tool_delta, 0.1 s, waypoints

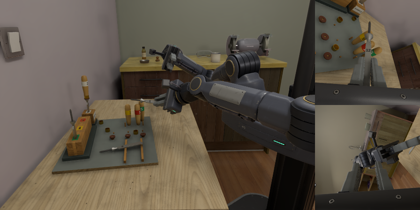R 55 145 876, 0 6 -100, -36 93 6, 27. L -8 273 771, -64 41 65, 24 -70 67, 10. Base. Camera 436, -1 35 94, 100 3 0

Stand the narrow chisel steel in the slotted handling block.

R501501500500501500500 L496544469468494488496 B500500500
